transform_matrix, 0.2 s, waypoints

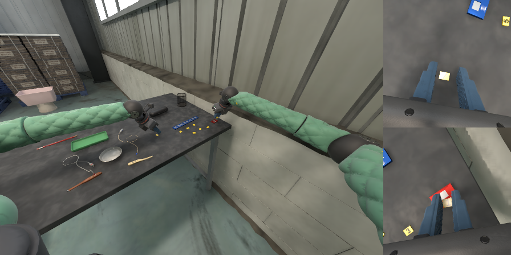R 931 47 50, 38 27 -88, 59 -81 0, 15. L 691 379 33, 44 -21 -87, -41 -91 1, 29. Camera 148 26 485, 79 20 -57, 25 -97 0
right matrix: 0.714 0.589 0.380 0.931 0.521 -0.808 0.274 0.047 0.468 0.003 -0.884 0.050; gripper: 0.015
left matrix: 0.795 -0.414 0.444 0.691 -0.358 -0.910 -0.208 0.379 0.490 0.006 -0.872 0.033; gripper: 0.029

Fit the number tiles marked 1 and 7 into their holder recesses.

right matrix: 0.618 0.714 0.328 0.925 0.632 -0.700 0.332 0.043 0.467 0.002 -0.884 0.046; gripper: 0.008
